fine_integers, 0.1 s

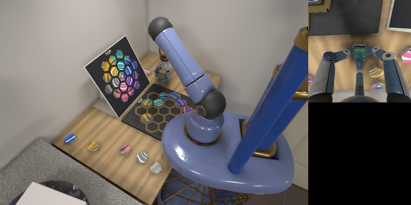R 286 -444 27, 1 1 -100, 60 -80 0, 37, tips 0 -25 148, 24 14 148, -24 14 147. Base. Camera 168 542 892, 12 -66 -74, -99 -17 -1
28597,-44439,2681,-29769,-9856,-171,3735,0,-2543,14753,2377,1379,14780,-2352,1350,14746,0,0,0

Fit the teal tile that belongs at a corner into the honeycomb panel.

28577,-44428,2451,-29759,-9855,-161,2040,0,-2053,14492,1571,921,14464,-1634,940,14436,12,-8,0
